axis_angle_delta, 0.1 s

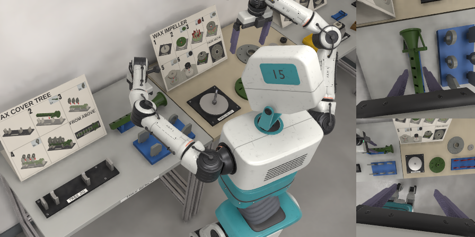R 435 -147 467, 0 0 -100, 0 -100 0, 128. L 619 239 87, 0 0 -100, -98 -22 0, 50. Base. Camera -619 803 1631, 54 -34 -77, -46 -89 7

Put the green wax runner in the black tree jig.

right position: 0.0 0.0 0.0
left position: -0.1 0.0 -2.4; gripper: 4.9
base: 0.0 0.0 0.0
